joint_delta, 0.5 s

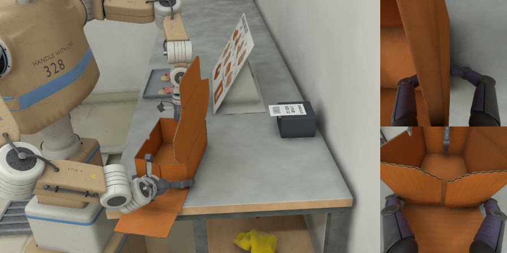R joints 52 38 -83 74 -33 32 120, 391 -95 17, 0 88 -47, 100 1 1, 126, tips 0 -85 138, 0 81 140. L joints 85 13 -111 84 -61 -2 71, 393 115 7, 0 -13 -99, 1 99 -13, 10, tips 0 18 129, 0 -8 123. Torso joints 517. Base. Camera 761 -976 726, -26 83 -49, 96 25 -8

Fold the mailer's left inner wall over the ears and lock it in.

R498501499502503498494500t500530510i500454509 L511462493480461506518490t500479491i500515497 B500500500
